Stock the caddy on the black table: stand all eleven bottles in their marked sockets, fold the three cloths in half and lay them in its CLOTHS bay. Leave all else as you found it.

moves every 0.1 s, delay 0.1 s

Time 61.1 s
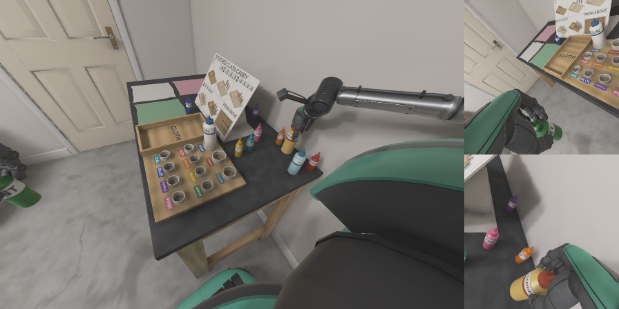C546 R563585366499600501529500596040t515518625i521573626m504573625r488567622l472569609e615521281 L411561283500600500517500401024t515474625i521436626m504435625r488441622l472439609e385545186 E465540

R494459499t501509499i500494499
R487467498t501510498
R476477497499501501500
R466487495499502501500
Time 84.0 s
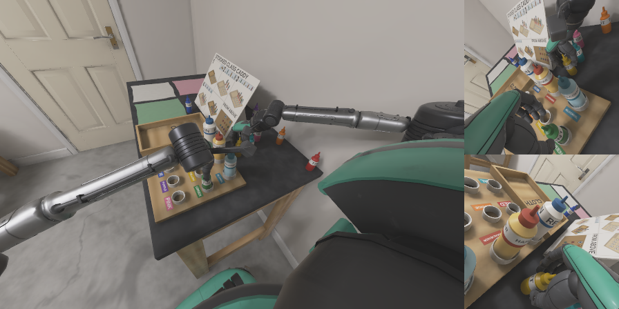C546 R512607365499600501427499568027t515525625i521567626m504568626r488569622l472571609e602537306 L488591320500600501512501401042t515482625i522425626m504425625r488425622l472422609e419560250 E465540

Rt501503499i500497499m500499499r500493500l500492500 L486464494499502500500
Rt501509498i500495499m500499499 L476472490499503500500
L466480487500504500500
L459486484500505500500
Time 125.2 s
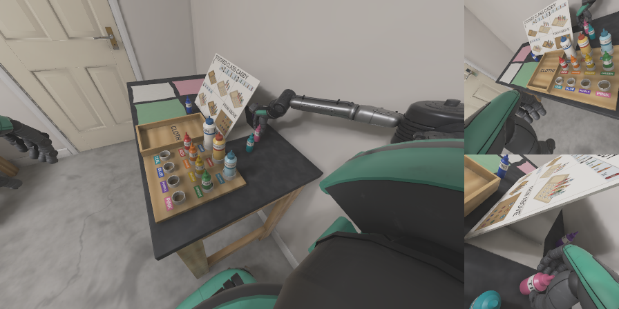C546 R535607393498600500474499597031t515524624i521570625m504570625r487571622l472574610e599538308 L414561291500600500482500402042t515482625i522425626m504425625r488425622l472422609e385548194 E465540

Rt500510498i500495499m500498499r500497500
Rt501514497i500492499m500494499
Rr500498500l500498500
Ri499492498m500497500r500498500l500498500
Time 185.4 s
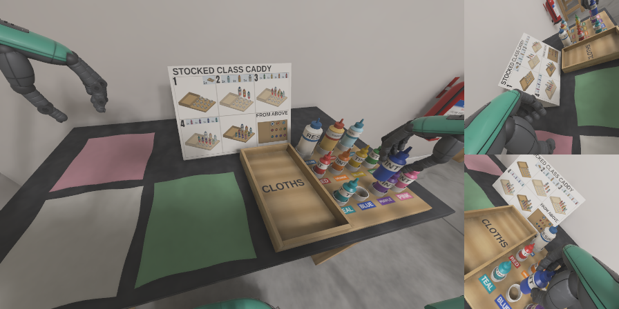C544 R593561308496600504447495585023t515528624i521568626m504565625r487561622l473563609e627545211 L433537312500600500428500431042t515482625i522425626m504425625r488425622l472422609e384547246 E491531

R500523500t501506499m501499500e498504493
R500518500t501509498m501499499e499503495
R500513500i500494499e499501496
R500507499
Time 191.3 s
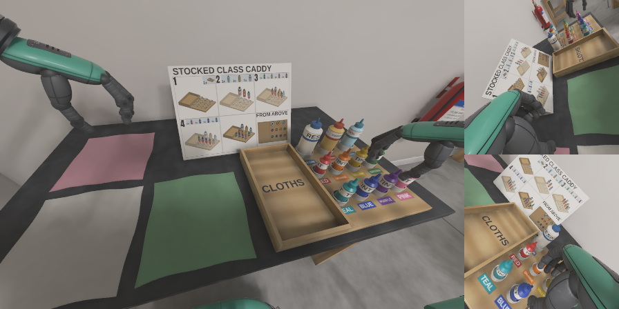C544 R592562309497600504446495584048t515515625i521578626m504578625r487578622l472580609e627545212 L442545313500600500420500439048t515484625i521422626m504422625r488422622l472420609e379532237 E491531

R461492493499487499500 L516513501500505500500
R455497492499486499500e503495517 L516513502501505500500
R453500492499486499500e503496520 L517514501501506500500
R452500492499486499500 L517514501500506500500
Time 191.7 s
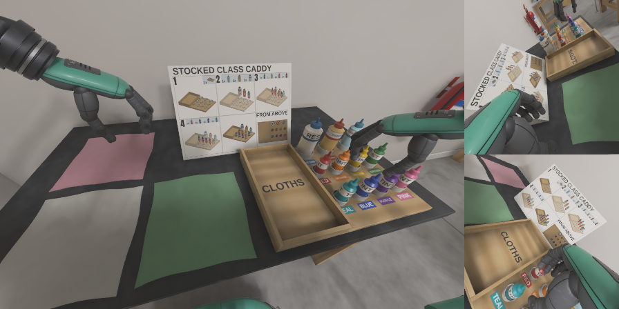C544 R575559305498600502431497572048t515515625i521578626m504578625r487578622l472580609e629543218 L449550313500600500416500446048t515484625i521422626m504422625r488422622l472420609e381534241 E491531

R452500492499485500500 L517513501500506500500
R453501492499485500500 L516513501500506500500
R453502491500486499500 L517513501500506500500e504502508
R453502490500486500500 L517514501500505500500
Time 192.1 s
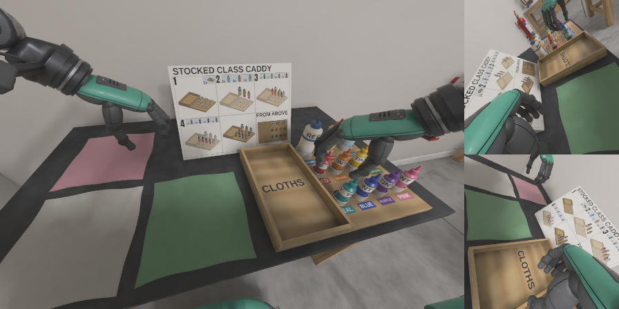C544 R554559301500600501417499555048t515515625i521578626m504578625r487578622l472580609e630538230 L456557314500600500411500454048t515484625i521422626m504422625r488422622l472420609e383536245 E491531

R454504489499486500500 L517513501500506500500
R455506487500485500500 L517514501500506499500
R456508486500485501500 L516514501500506499500
R457510484500485501500 L516513501500505500500
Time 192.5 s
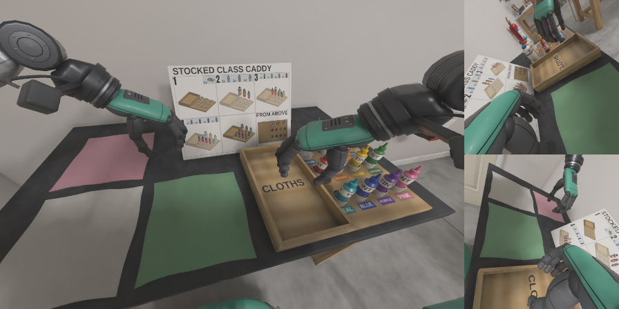C544 R534561296501600500407500536048t515515625i521578626m504578625r487579622l472580609e628533245 L464563314500600500407500462048t515484625i521422626m504422625r488422622l472420609e385538249 E491531

R457512483501485501500e486489537 L517513501500505500500
R458513483501485501500e483487537 L516514501500506500500
R458513483500485501500e478486539 L515514501501506500500
R457513483500485501500e473488541 L514515501501506500500
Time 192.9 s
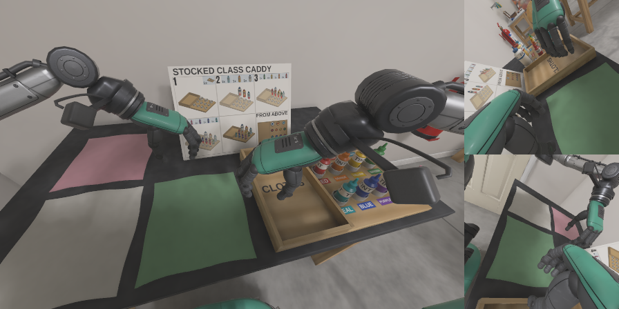C544 R516567288500600500401500514048t515515625i521578626m504578625r487579622l472580609e622528261 L471569315500600500405500470048t515484625i521422626m504422625r488422622l472420609e388541254 E491531

R457513483501485501500e469491541 L511516501500505500500
R457513483501485501500 L509517501500503500500
R457513483501485501500 L506518500500502500500
R459515483500486501500 L505519499
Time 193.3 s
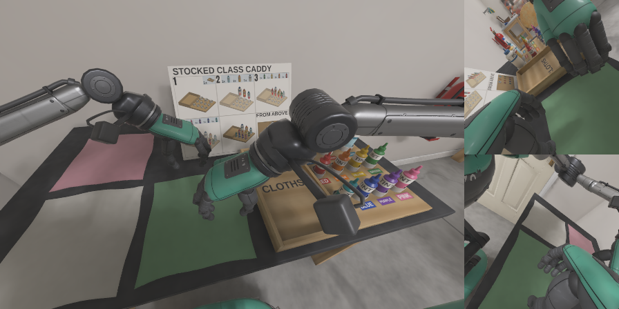C544 R498573280500600500400500491048t515515625i521578626m504578625r487579622l472580609e608523279 L476576315500600500403500476048t515484625i521422626m504422625r488422622l472420609e391544257 E491531

R467520487500489501500 L503519500
R477525491501492501500 L501520500
R489527496501496501500e485509510 L500520500
R497526499e494507504 L500518500e499505497
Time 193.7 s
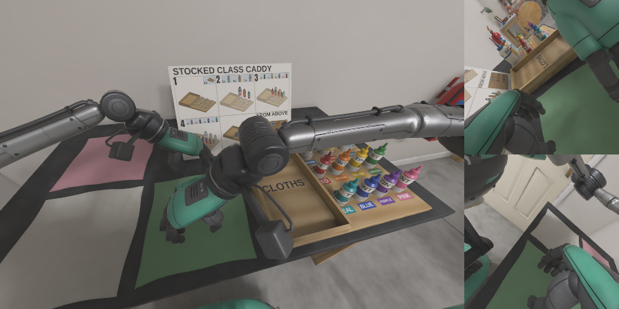C544 R485582274499600501403499476048t515515625i521578626m504578625r487579622l472580609e593525291 L477585315500600500403500477048t515484625i521422626m504422625r488422622l472420609e392547257 E491531

R500521500 L500514500e499503497
R500515500 L500510500e499502498
R501509500 L500507499
hold
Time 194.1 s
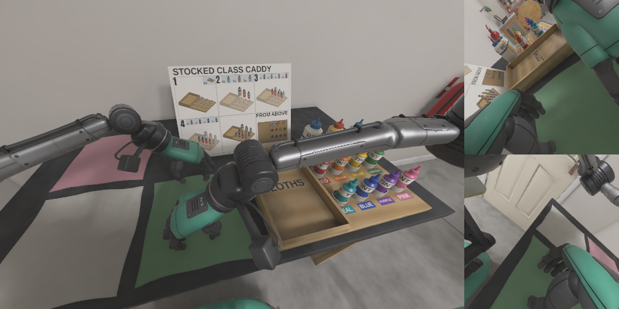C544 R485590274498600501403499475048t515515625i521578626m504578625r487579622l472580609e591528293 L476591315500600500403500477048t515484625i521422626m504422625r488422622l472420609e391549256 E491531

hold
hold
R499504498499500500500 L500505499500500498500
R499509496498500500500 L499509499500500497500
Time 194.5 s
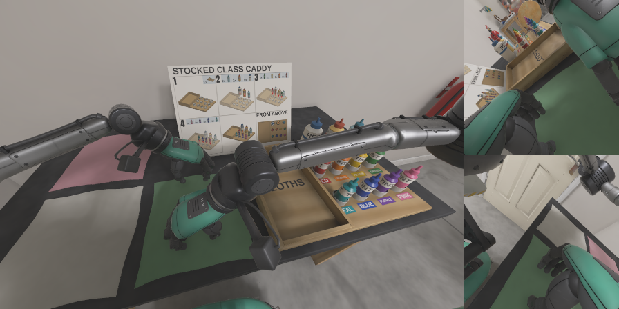C544 R485590274498600501403498476048t515515625i521578626m504578625r487579622l472580609e591528293 L477591315500600500403500477048t515484625i521422626m504422625r488422622l472420609e391549256 E491531

R500511497 L499510500500500497500
R500510499499501501500 L499509500
R500508499 L500508500
R500506499 L500506500
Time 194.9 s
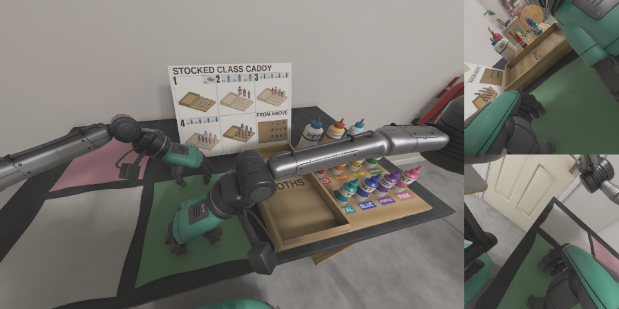C544 R485595273498600498403497476048t515515625i521578626m504578625r487579622l472580609e591531293 L476595315504600500403504477048t515484625i521422626m504422625r488422622l472420609e391552254 E491531

R500504500 L500504499
R500503500 L500502499
L500501500
hold
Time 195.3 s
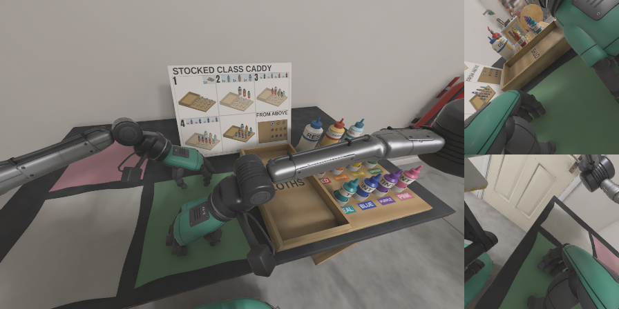C544 R485596273497600498403497477048t515515624i521578626m504578625r487579622l472580609e591532293 L476597315504600500403503477048t515484625i521422626m504422625r488422622l472420609e391552254 E491531

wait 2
R500501500 L500501499
L500502499
Rt501501500 L500502500
hold
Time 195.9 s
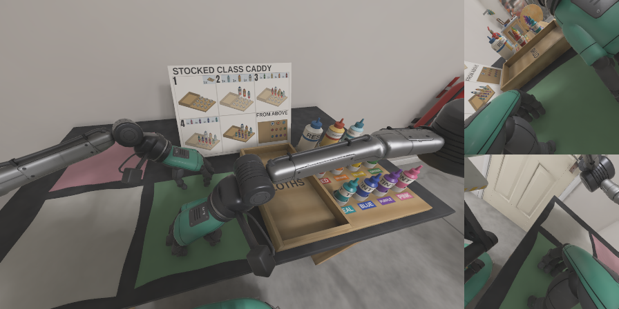C544 R485597273498600498403497477048t515515624i521578626m504578625r487579622l472580609e591532293 L476597315504600500403503477048t515484625i521422626m504422625r488422622l472420609e391553254 E491531

hold
Rt500503500i500496500m500497500r500497500l500498500 L500501500t499497500i500504500m500503500r500503500l500502500
Rt500505500i500494500m500495500r500495500l500496500 Lt499494500i500506500m500505500r500505500l500505500
R500501500i500494500m500495500r500495500l500496500 Li500507500m500505500r500505500
Rt500505500i500493500m500495500r500494500l500496500 Li500507500m500505500r500505500l500505500
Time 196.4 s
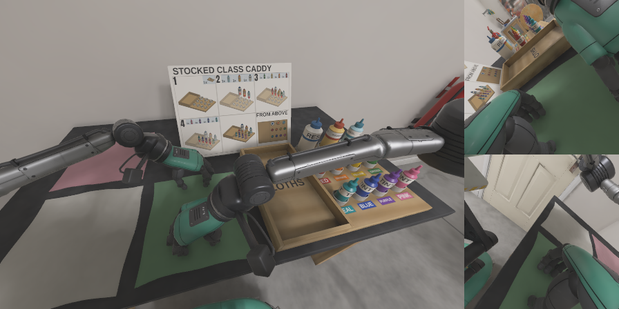C544 R485597273498600498403497477045t515515624i521575626m504575625r487576622l472578609e591532293 L476598315503600500403503477044t515484625i521425626m504424625r488424622l472422609e391553254 E491531

Rt500506500i500493500m500495500r500494500l500496500 Lt500494500i500507500m500505500r500505500l500505500
Ri500493500m500495500r500494500l500495500 Li500507499m500505500r500505500l500505500
Rt500501500i500493500m500495500r500494500l500495500 L501502500t500493499i500507499m500505500r500505500l501505500
Ri500493499m500495500r500494500l500495500 Lt500492499i500506500m500505500r500505500l501505500
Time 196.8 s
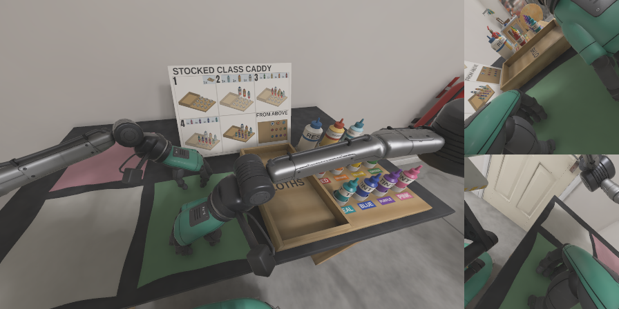C544 R485596273498600498403498477037t515516625i521567626m504569625r487568622l472573609e591532293 L476598315503600500403503477035t515482625i521434626m504431625r488431622l472428609e391553254 E491531

Ri500492499m500495500r500494500l500495500 Lt500496499m500505500r500505500l500505500
Ri500493500m500495500r500494500l500495500 Li500505500m500505500r500505500l500505500
Ri500495500m500495500r500494500l500494500 Li500506500m500505500r500505500l500505500
Ri500494500m500495500r500494500l500494500 Lt500497500i500506500m500505500r500505500l500506500
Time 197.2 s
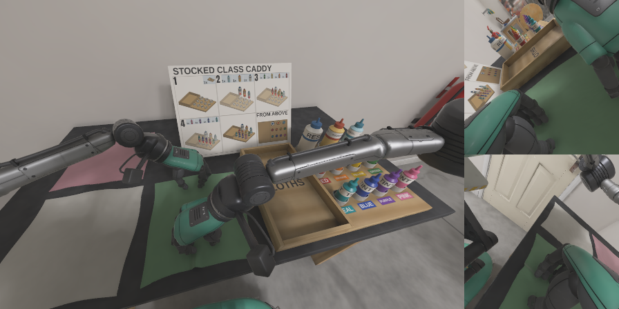C544 R485596273498600498403498477030t515515625i521558626m504563625r487561622l472566609e591532293 L476598315503600500403503477027t515481625i521441626m504437625r488437622l472435609e391553254 E491531

Ri500493500m500495500r500494500l501494500 Li500506500m500505500r500505500l500505500
Ri500493499m500495500r500494500l501494500 Li500506500m500505500r500506500l500506500
R501502500i500492498m500495500r500494499l500494500 Li500506499m500505500r500506500l500506500
Rm500495500r500494499l500494500 Li500506499m500505500r500506500l500506500
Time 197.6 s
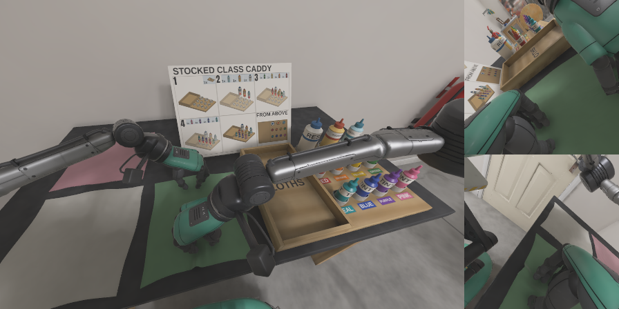C544 R484596273498600498403497477024t515516625i522553626m504556625r487553622l473558610e591532293 L476598315503600500403503477021t515482625i521448626m504444626r488444622l472442609e391553254 E491531

Rm500495500l500494500 Li500503499m500505500r500506500l500506500
Rm500494500l500494500 Lm500506500r500505500l500505500
Rm500494500 Lt500492500i500498501m500501500
Rt501519498i499494498m500496498 Lt501481497i500504498m500503498
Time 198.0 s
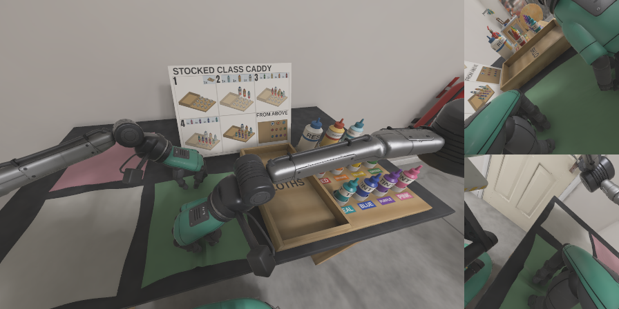C544 R484596273497600498403497476018t514516625i522547625m504552626r487547621l472551610e591532293 L476598315503600500403503477015t515481625i521453625m504450626r487451622l472450610e391553254 E491531

Rt502530494i498489495m500494496 Lt502470492i499511495m500506496
Rt503535489i498486493m501491495 Lt503466488i498514493m500508496
Lt502477491
Lm501504499
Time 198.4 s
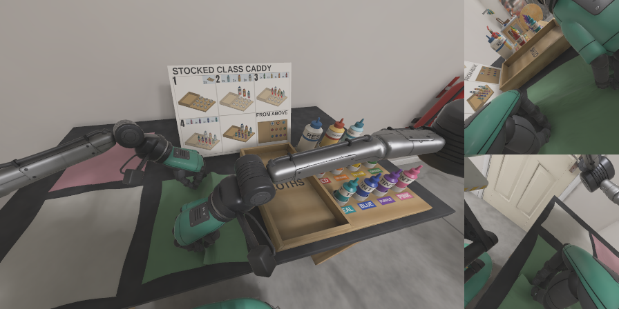C544 R485597273498600498403497477000t515530624i520544623m504544623r487547621l472549610e591532293 L476598315503600500403503477000t515463622i522456624m504456623r488453622l472451610e391553254 E491531

Rt503527490m500496499 Lt504480492m501505499
Lm501505498
Rm500496498
Rt503527490 Lt503480491
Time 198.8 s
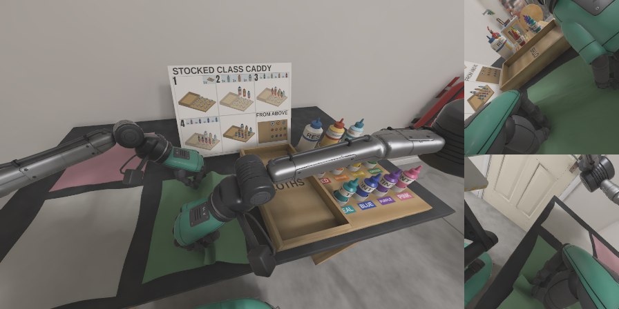C544 R485597273498600498403497477000t515531624i520545624m505543623r487547621l472549610e591532293 L476598315504600500403503477000t515461622i522455624m504457624r488453622l472451610e391553254 E491531

hold
R500500500
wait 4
R499501500500500499500t503525491i499489495m500498499r500502501l500502500 L500500500500500502500t503482493i498511495m500503498r500499500l500499500
R499502500501500498500t501511496i501506501m499511502r499512502l498510502 L500500500500500503500t501496498i500496500m499490501r500493500l498491501
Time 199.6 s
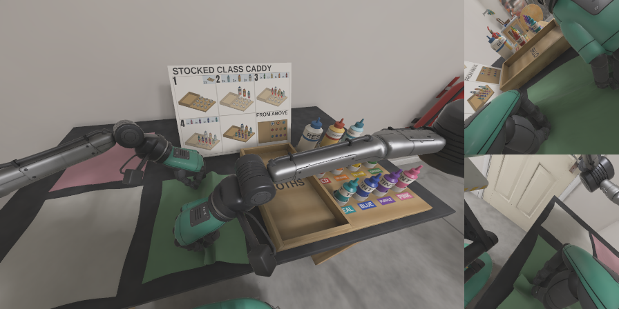C544 R485597273498600498403497476000t515531624i520545624m504543623r487547621l472549610e591532293 L476598315504600500403503477000t515461622i522455624m505456624r488453622l472451610e391553254 E491531

Rt500491500i501527504m499529503r498527502l498523502 Lt500516502i501475503m500471503r499475502l498474501
Rt500480501i501536503m500535502r499527500l500529500 Lt500526502i501470501m500464503r499468500l500472500
Rt500477502i499533500m501529500r501517499l502522498 Li500469500m499473500r500475499
Rt500488501i499526498m502519499r502509498 Li500478498m498482498r501489498l501489499
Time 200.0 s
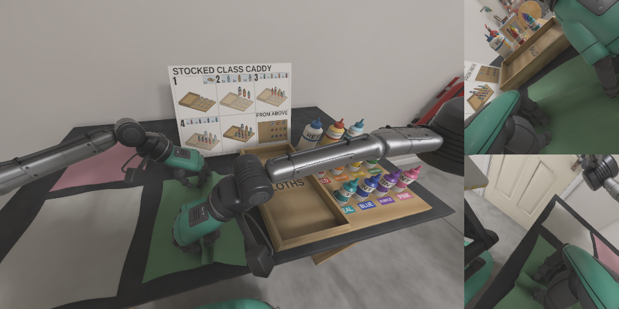C544 R485597273499600499403499476023t515524624i521558626m503568626r485571623l470571612e590532294 L476598315501600500403501477024t515475624i521438626m505432626r487430623l470428611e391552255 E491531

Rt500496500i499523496m502512498r502506499l501505499 Li500483497m498488498r501497499l502494499
Ri500517497m501508499 Li500487497m499492498
Ri501501501m500501500r500502500 Lt500502500i500499500m500501500
Ri501493503m499495502 Li500506502m501505501
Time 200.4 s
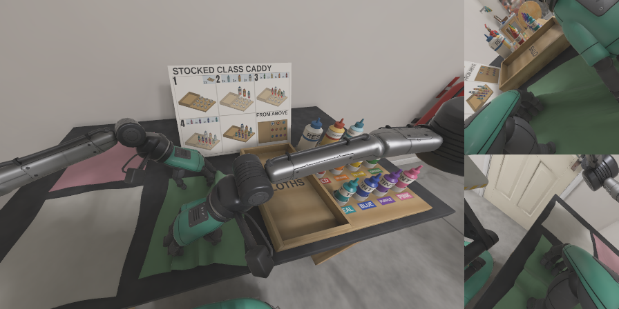C544 R485597273499600499403499476062t515512624i520590622m505588624r488581622l472583610e590532294 L476598315501600500403501477059t515486624i521412623m503413624r488419621l473417609e391552255 E491531

Rt501507499m499500501r500499500 L500500500t501498500i500505502m501499501r500501500l500501500
Rt501514499i500492501m499499501 Lt501493500i500505501m500499501
Rt501520497i500490500m499497500 Lt501488499i500506500m500500501
Rt501516497i500490499m499496500r500499500l500498500 Lt501489499m500502500r500501500l500501500
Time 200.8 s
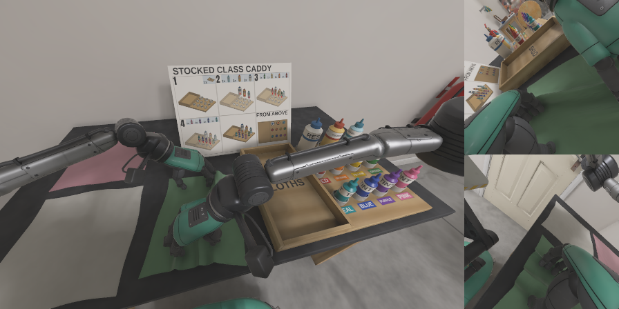C544 R485597273499600499403499476052t515518624i521584625m505586625r488581622l472583610e590532294 L476598315501600500403501477054t515485624i521417625m504414625r488419621l473417609e391552255 E491531

Rt500507499m500495500r500496500l500496500 Li500504500m500503500r500503500l500503500
R501501500t499483502i500501500m500496500r499500500l500500499 Lt499511501i500498500m500504500r500499500l500498500
Rt499480503i500505501m500498501r500502500l500503500 Lt499513501m500504500
Ri500506501m500498501r500503500 Lm500504500l500498500
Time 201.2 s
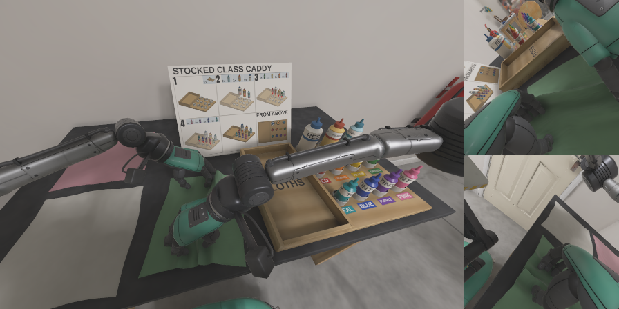C544 R485597273499600499403499476037t515528623i521577625m504582625r487579622l472581609e590532293 L477598315501600500403501477043t515477624i521422625m504416625r488421622l473418609e391552255 E491531

Rt500492500i500505500 Lt500505500
Rt500495500 Lt500504500m500502500r500499500
Ri501500500
Rt500500501i500498500m499497500
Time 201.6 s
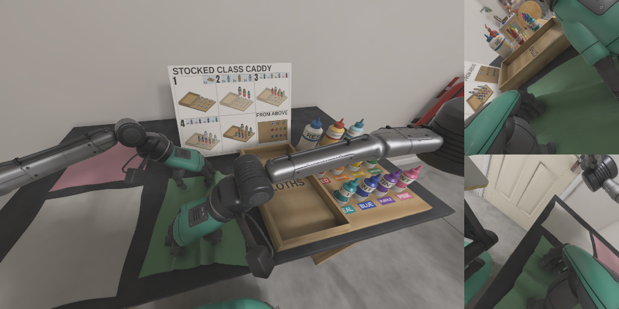C544 R485597273499600499403498476056t515512624i521583625m504582625r487581622l472584610e590532293 L476598315501600500403501477053t515487624i521419625m504419625r488419621l473416609e391552255 E491531

Rt500501500
hold
Rt501502500m500497500 Lm500500501
Lt501501501m500500501
Lm500499500
R500502500500500497500 L500502500
R499501500501500495500
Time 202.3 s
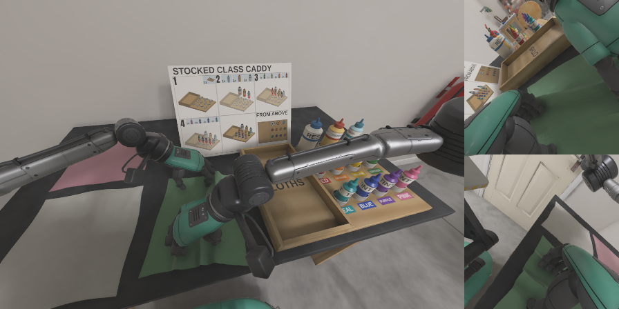C544 R485597273499600499403499476055t515512625i521581625m504582625r487581622l472584610e590532294 L476598315501600500403501477054t515489625i521419625m504420626r488418621l473416609e391552255 E491531

R499502500501500495500 L497503499
R498502500 L493503498t501500500
R496502500 L491502498
R495503499 L489502498t501503500
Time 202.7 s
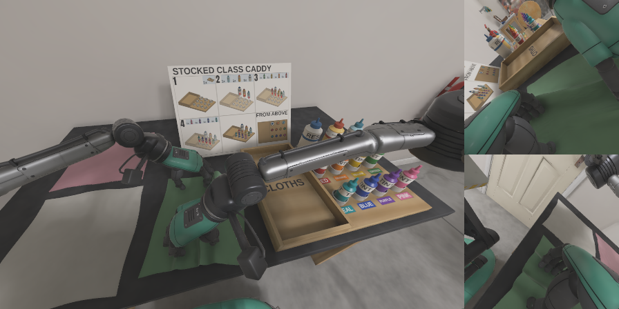C544 R484596273503600500403503476052t515513625i521580625m504580625r487581622l472584610e587530295 L475598315501600500403501477051t515485625i521419625m504419625r488418621l473416609e391552254 E491531

R494502499t500499500i500502500m501500500 L488502498t501504500
R494502499i500504501m501503501 L488502497t501505500
R494502499 L488502497t501506500
R495502499i501505501m500504501 L489502498t500507500
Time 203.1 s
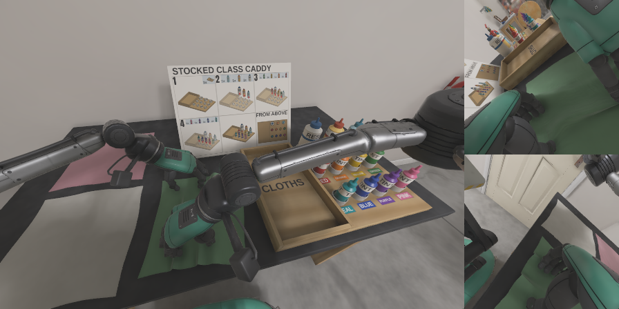C544 R481596272503600500403503476051t515512625i521578625m505577625r487581622l472584610e584530296 L471598313501600500403501477051t515485624i521419625m504418625r488418621l473416609e388552251 E491531

R495503498i501505500m500505501 L491502499
R496502498i501506500 L493501499t500507500
R498497499m499505500 L495496499
R499491499500500500500i501507500 L498491500
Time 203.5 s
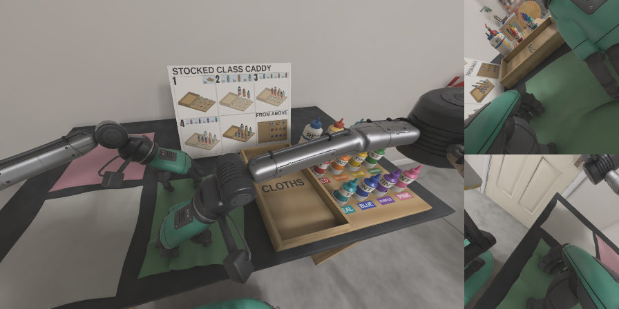C544 R480596272504600500403503476053t515512625i521580626m505580625r487581622l472584610e582530297 L468598313501600500403501477055t515489624i521419625m504418625r488418621l473416609e387552249 E491531

R502488500499500502500i500501500m499502500 L507487502t499500500
R506489501499500505500i499498500m500499500 L517488503t500497500
R508493501i499497500m500498500 L522492505t500496500
R507497501 L521496505t500497500
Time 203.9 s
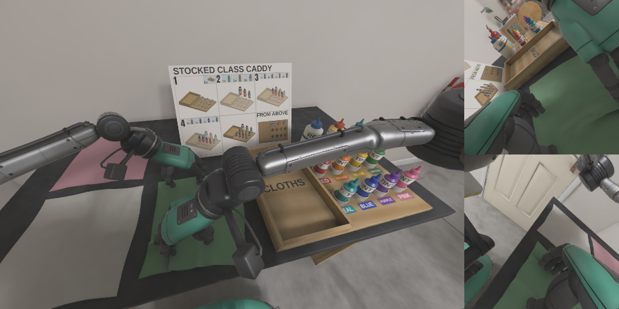C544 R481592272499600499403499476056t515512625i521583626m504583625r487581622l472584610e586530295 L472593314501600500403501477056t515490624i521419625m504419625r488418621l473416609e388551251 E491531

R503499501 L513498503
Ri500499500
R500500500
hold
